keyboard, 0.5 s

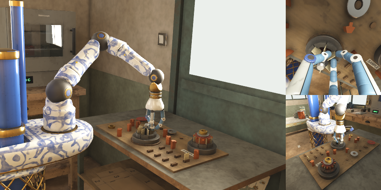R 77 502 1487, 1 100 0, 69 0 -72, 15, tips 0 -15 147, 13 8 147, -14 9 147. Base. Camera 583, 1 23 97, 100 -5 0

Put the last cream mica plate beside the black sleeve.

> d1 r16 s1 q1 z7 thumb 0 -6 0 index 4 2 0 middle -4 2 0
